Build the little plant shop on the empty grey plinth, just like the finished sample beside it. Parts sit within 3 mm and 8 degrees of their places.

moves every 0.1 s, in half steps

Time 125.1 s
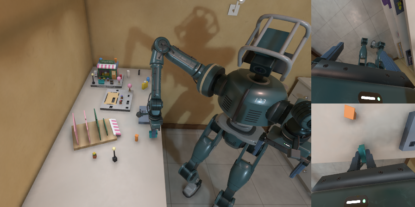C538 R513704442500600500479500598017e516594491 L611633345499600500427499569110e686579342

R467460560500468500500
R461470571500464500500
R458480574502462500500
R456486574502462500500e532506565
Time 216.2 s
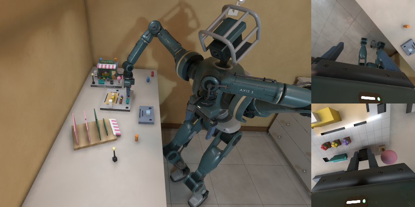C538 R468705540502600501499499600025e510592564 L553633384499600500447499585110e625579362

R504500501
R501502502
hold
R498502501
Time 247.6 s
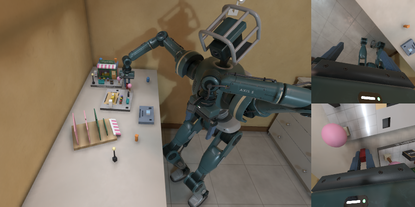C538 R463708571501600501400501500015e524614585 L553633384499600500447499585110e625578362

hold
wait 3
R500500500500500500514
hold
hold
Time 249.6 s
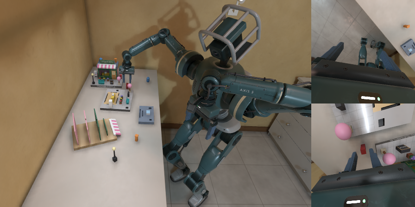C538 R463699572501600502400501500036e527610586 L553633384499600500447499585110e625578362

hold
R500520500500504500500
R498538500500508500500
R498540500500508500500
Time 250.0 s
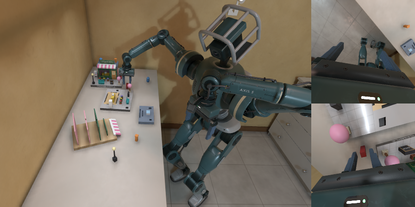C538 R463704572501600502400501504036e526612585 L553633384499600500447499585110e625578362

R500530500500506500500
R500520500
R500514500
hold
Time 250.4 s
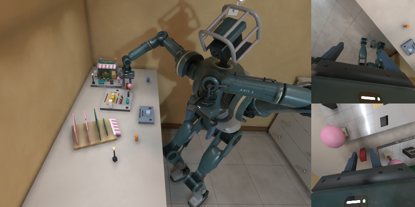C538 R463708572502600502400501506036e524614585 L553633384499600500447499585110e625578362

hold
R500498500500500500473
hold
R500500500
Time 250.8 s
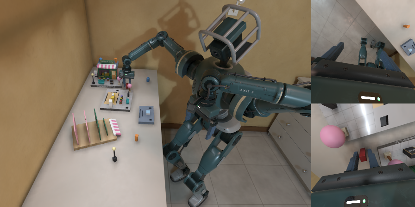C538 R463708572502600502400501506023e524614585 L553633384499600500447499585110e625578362

hold
hold
hold
hold
R500500500500500500493
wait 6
R497478497
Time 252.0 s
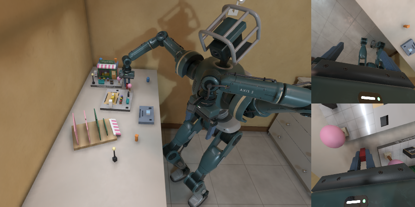C538 R463708572502600502400501506015e524614585 L553633384499600500447499585110e625578362

R492458492
R476450478500498500500
R462456462500496500500
R448468449500494500500
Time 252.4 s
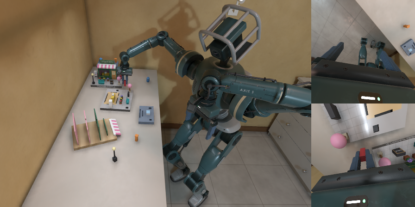C538 R458699567501600502400501504015e524615585 L553633384499600500447499585110e625578362

R441482445500494500500
R448500451500494500500
R462514462
R476524478
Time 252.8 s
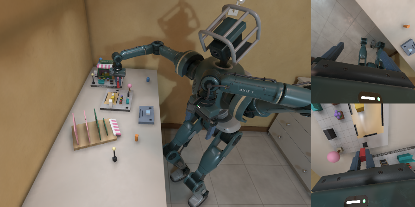C538 R447698557502600502400502501015e516632581 L553633384499600500447499585110e625578362

R490528491
R499520498
R500508500
hold
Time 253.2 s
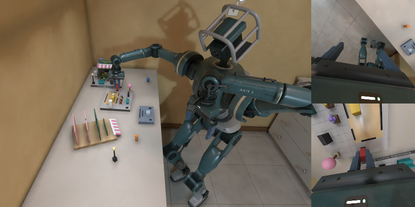C538 R446702556501600502400501501015e515635580 L553633384499600500447499585110e625578362

hold
R500502500
R500506502
R500508502
R500508502
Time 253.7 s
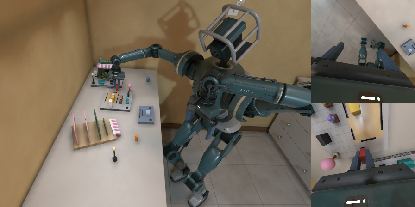C538 R446703556501600502400501501015e515635580 L553633384499600500447499585110e625578362

R500506500
R500506500
R500506500
R500506500
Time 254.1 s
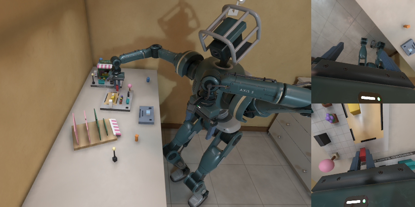C538 R446704556501600502400501501015e515636580 L553633384499600500447499585110e625578362

R500508500
R500514500
R500518500
R498502500
R500502500
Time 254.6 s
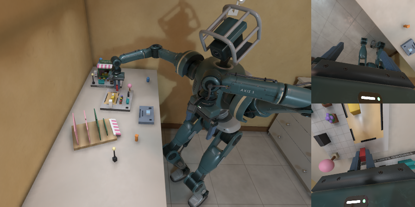C538 R446704556501600502400501501015e514636580 L554633384499600500447499585110e625578362

hold
hold
hold
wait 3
R500500500500498500500
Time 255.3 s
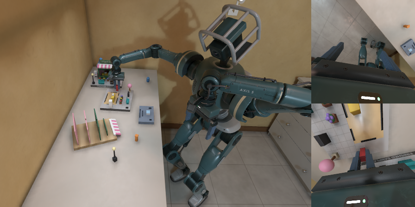C538 R446704556501600502400501501015e515636580 L553633384499600500447499585110e625578362

hold
hold
R500500498
hold
R500500500
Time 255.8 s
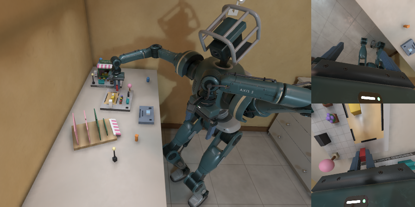C538 R446704556501600502400501500015e515636580 L553633384499600500447499585110e625578362

R500500502
hold
R500502502
hold
R498502500
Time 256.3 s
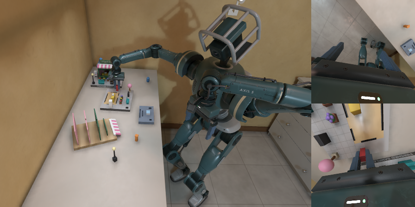C538 R446704556501600502400501500015e515636580 L553633384499600500447499585110e625578362

R498502500
R500504500
R500506500
R500508500
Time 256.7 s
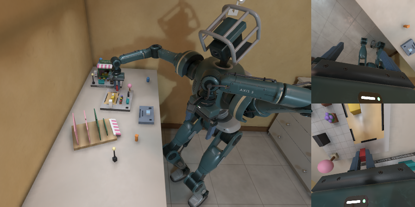C538 R446705556501600502400501500015e514636580 L553633384499600500447499585110e625578362

R500510500
R500512500
R500510500
hold
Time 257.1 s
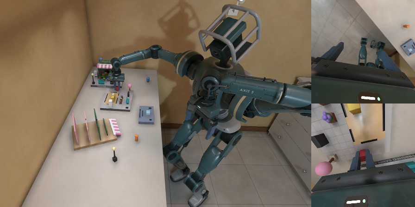C538 R446707556501600502400501500015e514637580 L553633384499600500447499585110e625578362

R500504500
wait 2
R500504500500500500514
R500502500
hold
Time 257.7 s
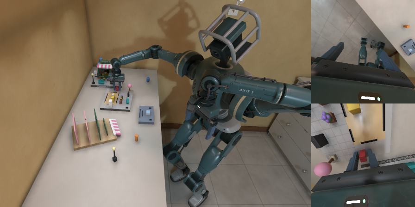C538 R446707556501600502400501500028e514637580 L553633384499600500447499585110e625579362

hold
hold
hold
R500476500
R500448502
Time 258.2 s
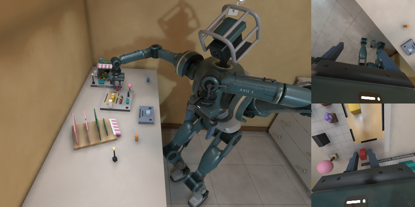C538 R446704556501600502400501500029e515636580 L553633384499600500447499585110e625578362

R500422500
R500408500
R500410500
R500420500
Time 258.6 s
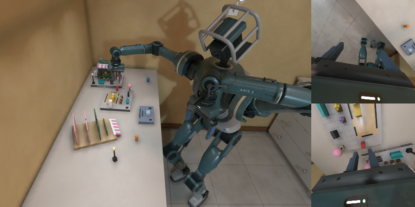C538 R446685556501600502400501500029e516631581 L553633384499600500447499585110e625578362

R500440502
R500460502
R500480500
hold
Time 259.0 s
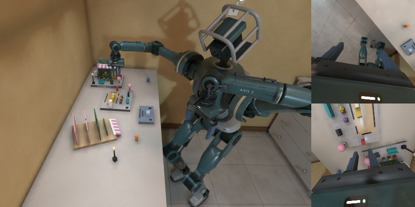C538 R446678556501600502400501500029e515631581 L553633384499600500447499585110e625578362

hold
hold
B502502502
B507507507
B515513515
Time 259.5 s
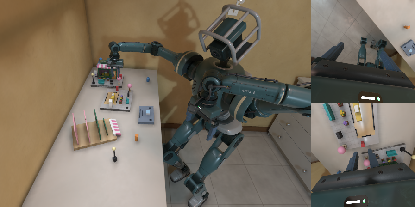C538 R444678552501600502400501499029e514631578 L554633381499600500446500584110e626578360

B522521523
B528527529
B533531533
B536534537
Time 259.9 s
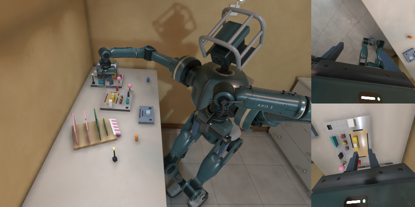C538 R434678520501600502401501490029e502631556 L558633360499600500439500579110e631578348

B537536538
B536535537
B533532535
B529528531
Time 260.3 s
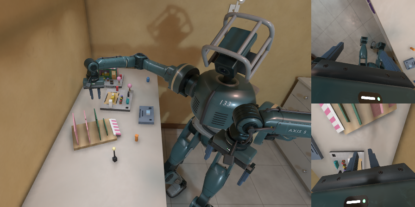C538 R425678481501600503402501479029e489631523 L567633335499600500430499572110e640579331

B524522525
R500500502500500500500 B517516518
B509509510
hold
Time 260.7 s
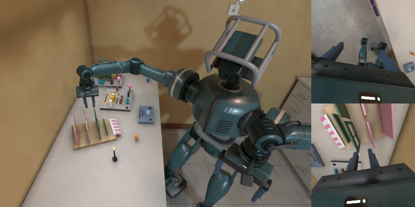C538 R423678464501600503403501474029e483631506 L571633325499600500427499568110e646579323

hold
hold
hold
hold
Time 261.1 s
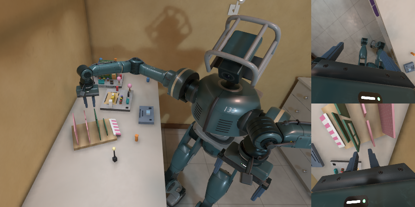C538 R423678465501600503403501475029e484631506 L571633326499600500427499569110e646578323

hold
R500500500
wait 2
R509484488500506500509
R521470470500512500500
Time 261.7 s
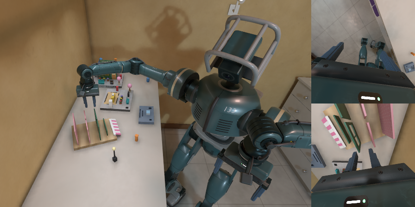C538 R424675463501600503403501477038e483631506 L571633326499600500427500569110e646578323

R537470447500522500500
R550480430500532500500
R555490423500536500500
R558496419500536498500
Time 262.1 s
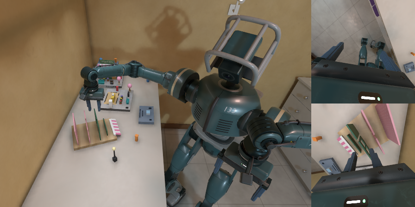C538 R435672448500600503400500500038e481635503 L571633326499600500427500569110e646578323

R558500419500536498500
R557502417498536500500e481528460
R556506419498536500500e481516460
R558506419500538498500e479508458
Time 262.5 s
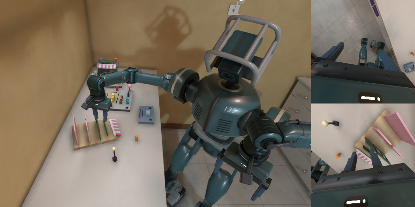C538 R445672432500600502403500523038e477641494 L571633326499600500427500569110e646578323

R558510419500538498500e478502454
R558512419500536498500e479502450
R558518419500536500500e480504446
R556524421500536500500e482508444
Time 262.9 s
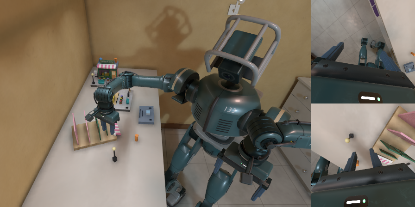C538 R459676413501600503414499552038e472642483 L571633326499600500427500569110e646578323

R550532430498532500500e486508445
R540538442499528498500e492512457
R528538461498518500500
R515534481500508500500
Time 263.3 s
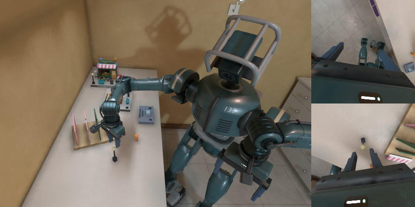C538 R467684402501600502424499565038e470645474 L571633326499600500427499569110e646578323

R506520493500504500500
R500506498
hold
hold
R494508501498502500500
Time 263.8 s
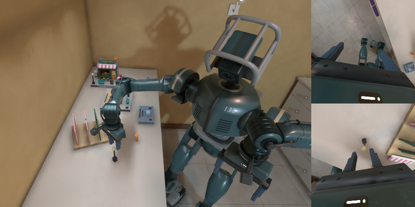C538 R467685401501600502425500566038e470646473 L571633326499600500427499569110e646578323

R487516501498504500500
R487526501500504500500
R494534501500502500500
R499548498
